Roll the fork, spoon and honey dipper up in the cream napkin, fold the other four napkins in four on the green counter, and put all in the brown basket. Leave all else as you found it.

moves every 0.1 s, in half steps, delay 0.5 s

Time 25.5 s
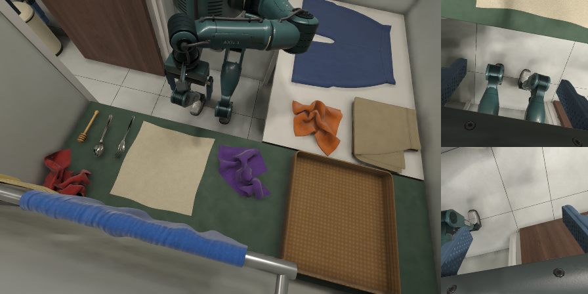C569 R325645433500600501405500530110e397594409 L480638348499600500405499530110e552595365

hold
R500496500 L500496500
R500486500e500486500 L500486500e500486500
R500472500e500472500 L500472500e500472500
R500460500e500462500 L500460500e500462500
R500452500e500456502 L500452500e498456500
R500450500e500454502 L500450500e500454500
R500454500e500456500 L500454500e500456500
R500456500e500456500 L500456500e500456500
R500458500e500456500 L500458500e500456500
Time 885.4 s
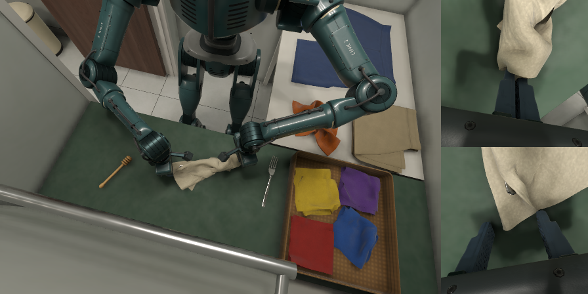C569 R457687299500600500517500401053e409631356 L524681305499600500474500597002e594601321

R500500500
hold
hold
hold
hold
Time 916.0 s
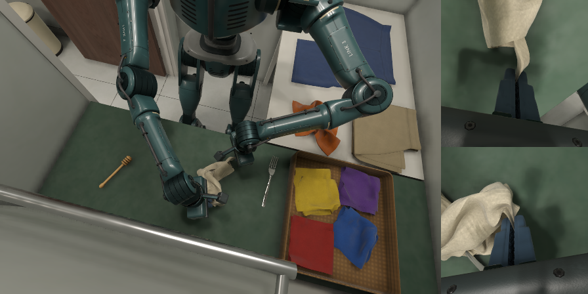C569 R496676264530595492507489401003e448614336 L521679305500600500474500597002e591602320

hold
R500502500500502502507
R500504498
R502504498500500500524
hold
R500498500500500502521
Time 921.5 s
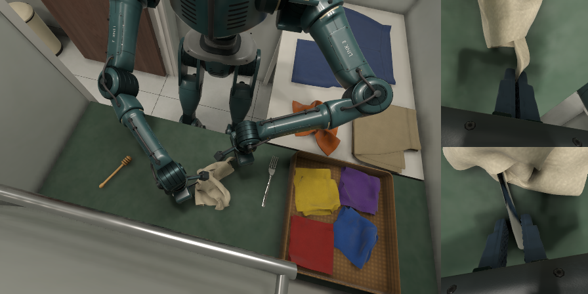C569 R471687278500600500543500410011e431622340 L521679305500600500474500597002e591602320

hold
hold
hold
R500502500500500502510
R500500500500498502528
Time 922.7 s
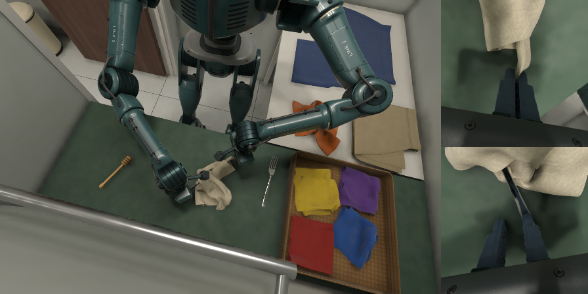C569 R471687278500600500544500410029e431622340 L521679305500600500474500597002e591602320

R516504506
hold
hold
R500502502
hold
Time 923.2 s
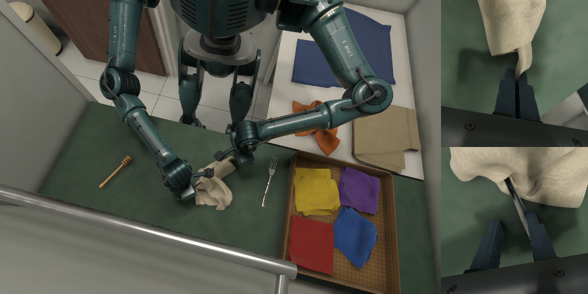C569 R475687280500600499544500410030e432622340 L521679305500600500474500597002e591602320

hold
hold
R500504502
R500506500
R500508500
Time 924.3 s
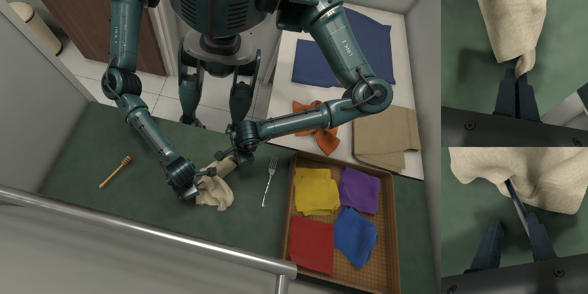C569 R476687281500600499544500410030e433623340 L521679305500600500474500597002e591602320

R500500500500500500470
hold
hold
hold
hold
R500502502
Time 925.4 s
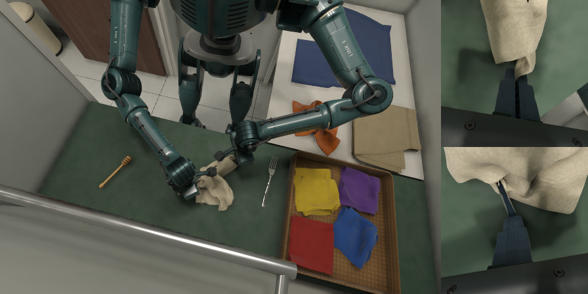C569 R477686281500600500544500410000e432623340 L521679305500600500474500597002e591602320

hold
hold
R500498500
R500492500500500500510
R500490500500500500509
R500490500502500500523
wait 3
R500500500498500500513
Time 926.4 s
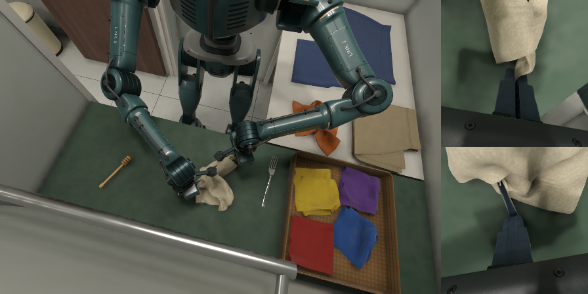C569 R476685281500600500544500410007e432622340 L521679305500600500474500597002e591602320

hold
R500500500500500500500
hold
R500498498500500500506
hold
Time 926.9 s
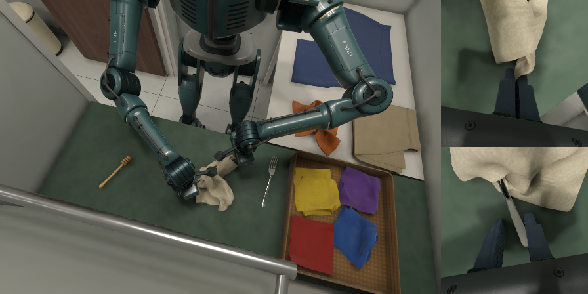C569 R476685281500600500544501410030e432622340 L521679305500600500474500597002e591602320

R500500500
hold
hold
hold
R500502500
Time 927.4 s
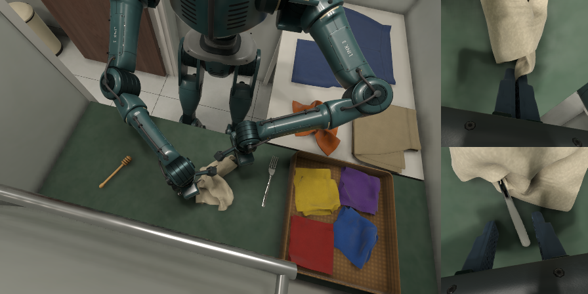C569 R476684281500600500544500410044e432622340 L521679305500600500474500597002e591602320

R500504500
R502506500
R502506500
R500506500
R498506500
R500506500
R500506500
R500506500
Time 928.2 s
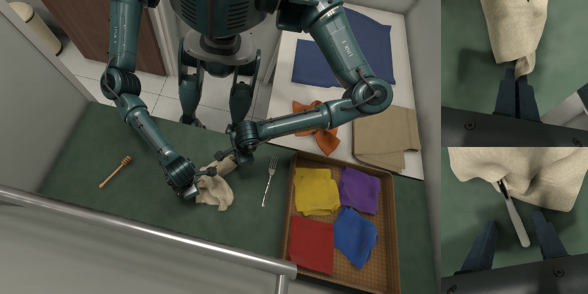C569 R477685281500600500544500410044e432622340 L521679305500600500474500597002e591602320

R500506500
R500506500
R500506500
R500504500
R500504500
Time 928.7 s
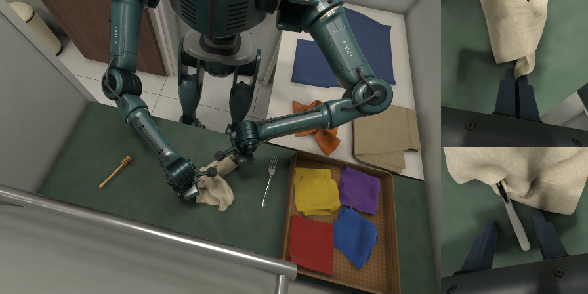C569 R477687281500600500544500410044e433623340 L521679305500600500474500597002e591602320

R500506500
R500506500
R500500500
hold
hold
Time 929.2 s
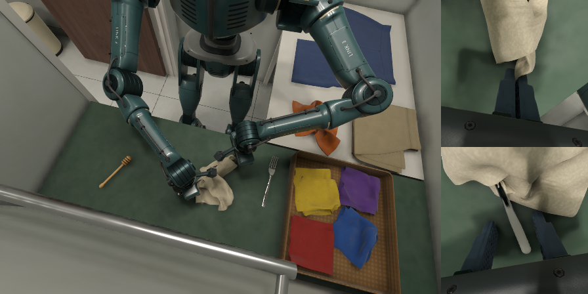C569 R477688281500600500544500410044e433623341 L521679305500600500474500597002e591602320

hold
hold
hold
R500500500500500500460
R500500500500500500460
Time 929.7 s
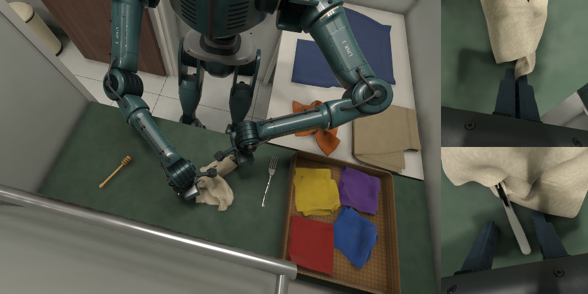C569 R477688281500600500544500410044e434623341 L521679305500600500474500597002e591602320

R500500500500500500461
hold
hold
hold
hold
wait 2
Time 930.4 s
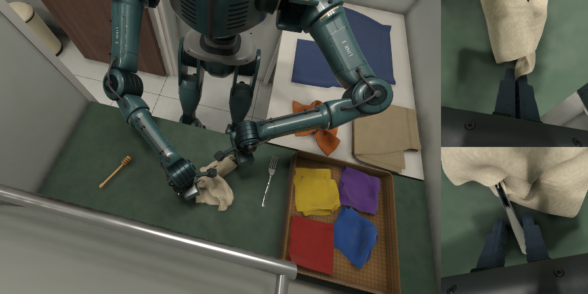C569 R477688281500600500544500410012e433623341 L521679305500600500474500597002e591602320

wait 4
R496496500
R492494498500502500500
R492492496
R492492496
R492492496
R492492496500502498500
R492492496
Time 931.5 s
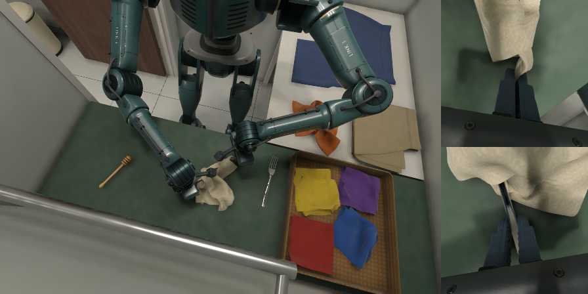C569 R476688280500600500544500410010e433623341 L521679305500600500474500597002e591602320

R492492498
R492492498
R490492496500502500500
R490494496
R490496496500502500500
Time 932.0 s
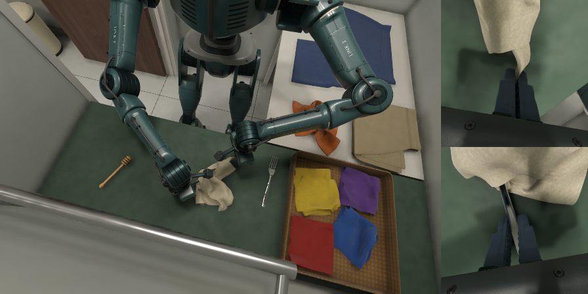C569 R474686279500600500542500409010e431622341 L521679305500600500474500597002e591602320

R492496496
R490498496500502500500
R488500496
R488500496500502500500
R490500496
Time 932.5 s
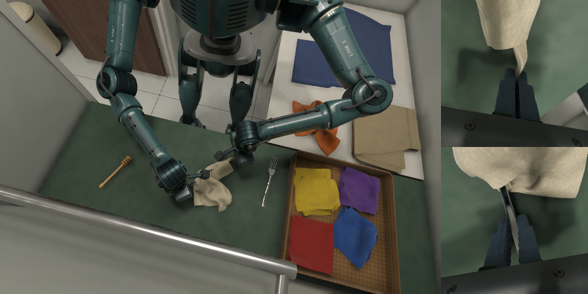C569 R471684279500600500541500409010e429621340 L521679305500600500474500597002e591602320

R488500494500502500500
R486500494500504500500
R486500494
R484500494
R482500494500502502500
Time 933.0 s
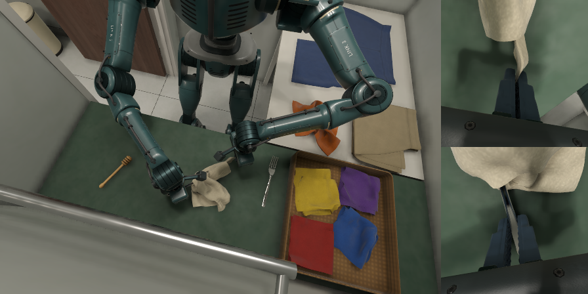C569 R469684278500600500540500408010e429621340 L521679305499600500474500597002e591602320

R500500500500500500500 L500500500500500500500
R504500500500502500500
R500500500500502502500
hold
hold
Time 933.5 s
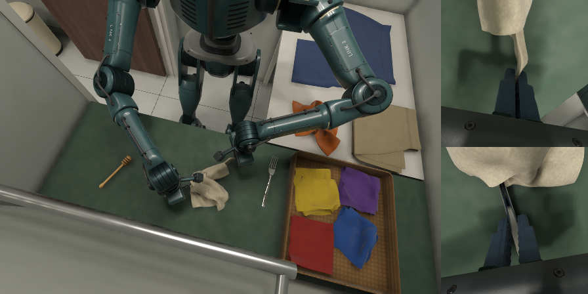C569 R466684277501600500539500408010e428621340 L520679304499600499474500597002e591602320

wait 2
R496500498
R492500496500502502500
R490500494
R488500494
R486500494
R486500494498502500500
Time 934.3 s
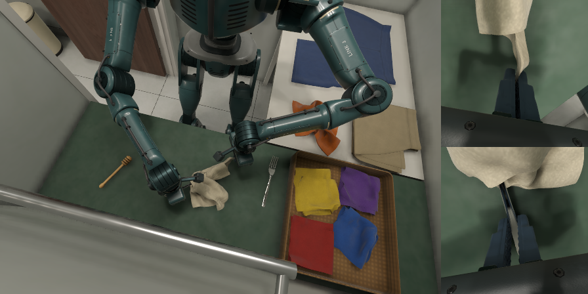C569 R467684277501600501539500408010e428621340 L520679304498600499474501597002e591602320

R484500492
R482500492
R482500492
R482500492
R482498492
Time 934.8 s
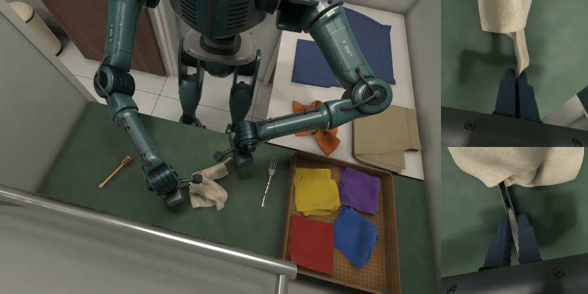C569 R466684276501600501539501408010e428620340 L520679304498600499474501597002e591602320

R480498492
R478500490
R476502490
R476500490
R474500490
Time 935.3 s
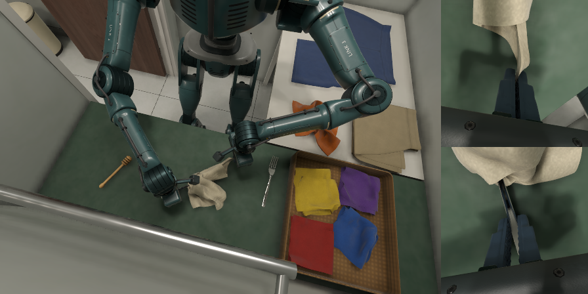C569 R464684275502600501539500408010e428620340 L519679304498600498474501597002e591602320

R474500488
R472500488
R472500488
R470502488
R502500502500500500500 L500500500500500500500
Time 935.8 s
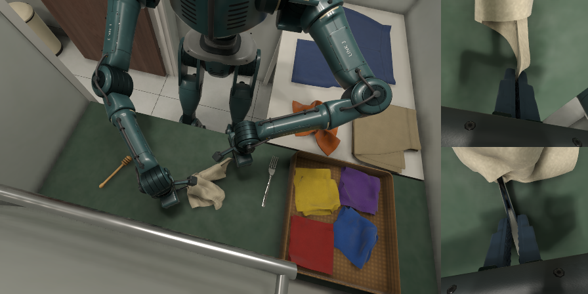C569 R463684275503600501539500408010e427620340 L519679303497600498474501597002e591602320

hold
R498500498
hold
hold
hold
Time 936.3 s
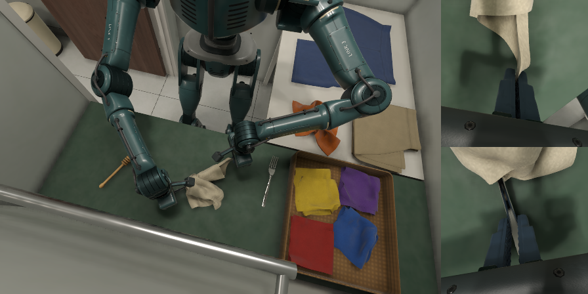C569 R462684274504600502539500408010e427620340 L518678303496600497474501597002e590602320

hold
hold
hold
hold
hold
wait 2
